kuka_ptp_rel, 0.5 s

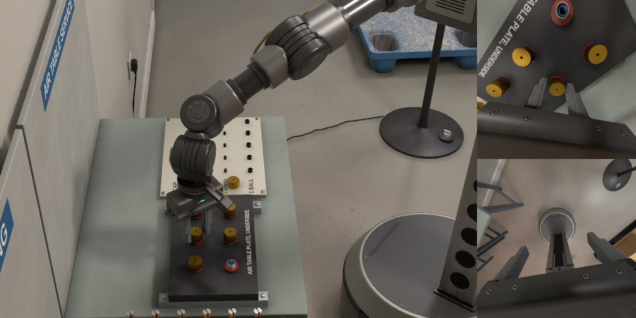R joints 122 10 -84 137 -73 29 -137, 310 -65 1236, 0 0 -100, 0 -100 0, 110. L joints 61 73 -127 25 -39 48 -129, 244 867 918, 0 0 -100, 32 95 0, 36. Torso joints 869. Camera -546 1775 2088, 47 -62 -63, -80 -60 1

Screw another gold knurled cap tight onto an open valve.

R: PTP_REL {A1 0.10, A2 0.02, A3 0.10, A4 0.03, A5 0.02, A6 0.12, A7 0.07}
L: PTP_REL {A1 -6.32, A2 -4.27, A3 5.29, A4 -10.74, A5 -4.75, A6 4.87, A7 54.17}
